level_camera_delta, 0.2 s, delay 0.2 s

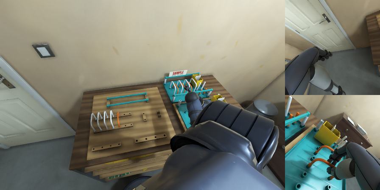R 408 658 441, 21 98 1, 96 -21 18, 7, tips 14 36 125, 23 58 125, 6 58 126, -10 39 63, -21 39 56. L -464 329 -31, 0 100 0, 66 0 -75, 96, tips 15 12 123, 21 -106 124, 4 -106 125, -13 -107 122, -28 -104 102. Base. Head -41 49. Camera 758, 0 75 66, 100 0 0

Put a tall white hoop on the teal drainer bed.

R500500500500500500512t501494499i500505500m500506499r500500501l500500502 L500500500 B500500500
